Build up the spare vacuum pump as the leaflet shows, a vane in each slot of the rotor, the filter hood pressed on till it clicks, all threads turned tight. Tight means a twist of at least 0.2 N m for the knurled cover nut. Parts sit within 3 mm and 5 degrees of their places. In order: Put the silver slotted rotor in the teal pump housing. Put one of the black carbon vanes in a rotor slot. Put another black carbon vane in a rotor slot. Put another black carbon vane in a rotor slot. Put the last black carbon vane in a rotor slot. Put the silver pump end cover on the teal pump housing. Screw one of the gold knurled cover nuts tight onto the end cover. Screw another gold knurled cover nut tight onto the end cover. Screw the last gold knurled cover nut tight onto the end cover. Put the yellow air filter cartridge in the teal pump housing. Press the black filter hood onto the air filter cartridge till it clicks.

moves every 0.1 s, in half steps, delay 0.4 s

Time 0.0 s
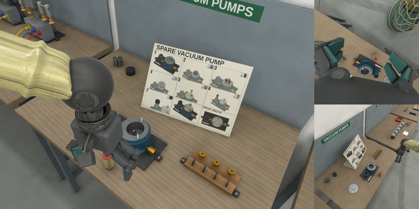C544 R476617323500600500407500536112e369505299

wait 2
Re503494502
Re508486503
Re511480505
R497502501e513476506
Re516470506
R500500500e518466505
Re520464506
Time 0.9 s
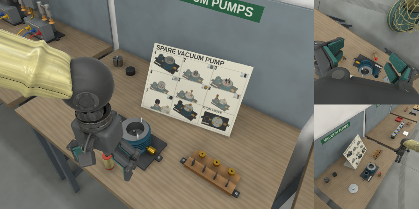C544 R476617323500600500407500536112e370503300

Re522464507
Re522464507
Re522466507
Re520468506
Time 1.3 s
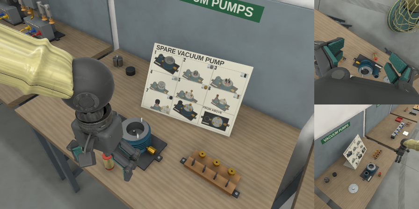C544 R476617323500600500407500536112e374497301

Re518470505
Re517476504
R498498499e512480503
Re508486503
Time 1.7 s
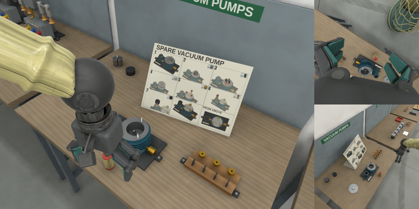C544 R475617323500600500407499536112e378490303

hold
hold
hold
hold
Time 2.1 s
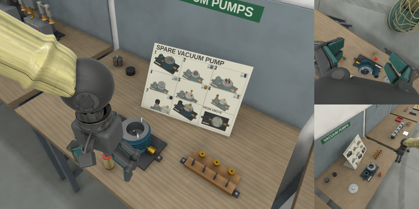C544 R475617323500600500407500536112e382484304

B502500498
B511500490
B525499477
R504502505 B539499465
R505502503 B550498458
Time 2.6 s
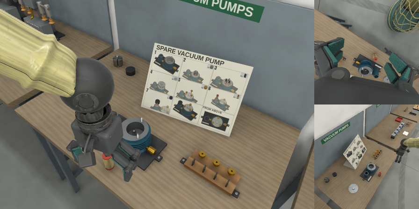C544 R475617323500600500407500536112e383483304

B556498451
B557497449
B554498452
B548498460
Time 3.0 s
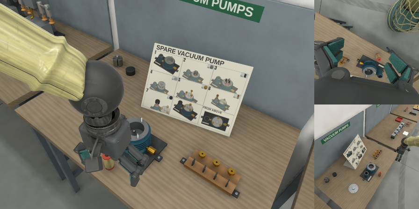C544 R480616320500600500409500541112e388483308

B537499468
B523499480
R495496497
R494496498
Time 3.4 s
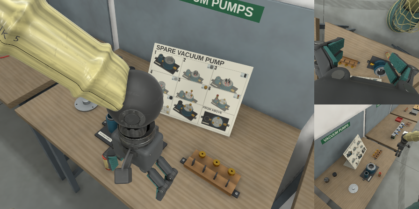C544 R497617315500600500417500555112e402483315

hold
hold
hold
hold
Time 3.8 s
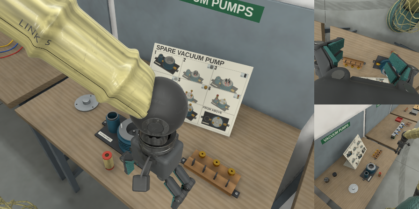C544 R503617312499600500420499560112e408483318

hold
hold
hold
R495500518500502500460e492504533
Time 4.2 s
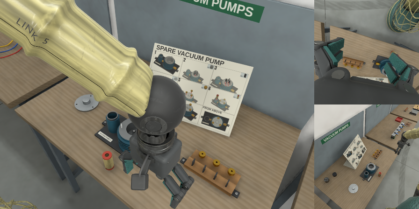C544 R503617312500600500420500560112e408483319

R490500539500504500460e484510574
R481500571498506499460e472520609
R476500597498510499460e463522608
R473502607500512500473e461520587
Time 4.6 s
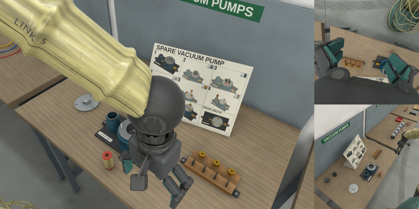C544 R503617312500600500420500560112e408483319

R473502605502512501500e460518570
R474502603502510501500e460518562
R473502607502510501500e461518554
R472502609500512500500e465514541
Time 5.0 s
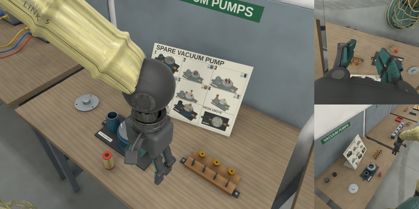C544 R499617326500600499423501564057e402487339

R472502606500512500500e464516543
R474502603503512499500e473512530
R474504606503512499500e482504512
R474504606502512501500e496496495
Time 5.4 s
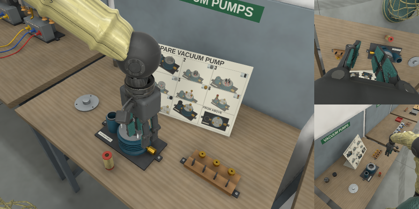C544 R495617346500600499428500570042e394492354

R474502606502510501500e501498496
R473502605502510501500e504500498
R473504607503512499500e499506512
R473504607503512499500e509506508
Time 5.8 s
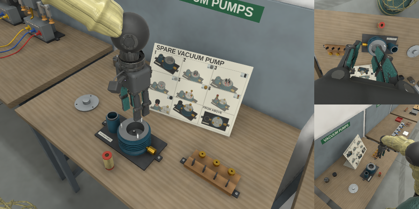C544 R488618372500600499436501577042e387494361

R473506607500512500500e522504500
R474506606502512501500e527506503
R476508604502512501500e524510514
R474508606502512501500e526514515
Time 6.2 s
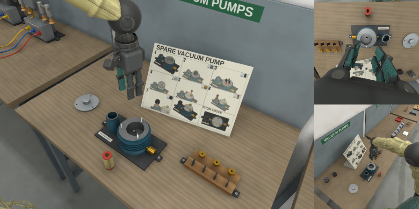C544 R482619396500600499443501582042e386495363

R473510607503510499500e529518517
R474510606503510499500e528520523
R474510606501512498500e533524527
R474512606500512500500e525530534
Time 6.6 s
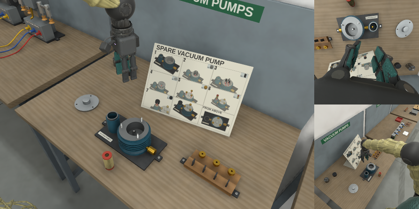C544 R477620419500600499451501587042e390498366

R473514605502510501500e526534537
R473516605503510499500e531536536
R474516606503512499500e531542540
R474518606502512501500e530548545
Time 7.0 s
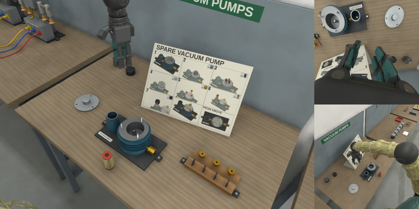C544 R471623442500600499458501591042e396503372

R474520606502512501500e525552548
R474524603501510498500e525558548
R474526603501510498500e524564550
R474530603503512499500e518572556
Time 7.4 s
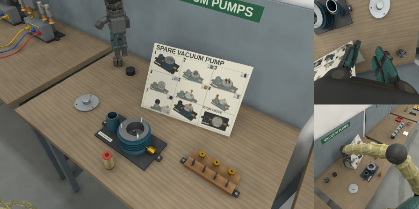C544 R465626465500600499466501594042e402511381

R475534601503512499500e522578553
R475540599503510499500e518586556
R476542597502510501500e520596557
R475550594502512501500e520606557
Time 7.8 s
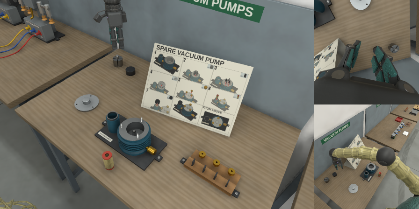C544 R460631488500600499474501597042e407525392

R479554585501510498500e510608553
R487538552501506498500e500570532
hold
R501496498
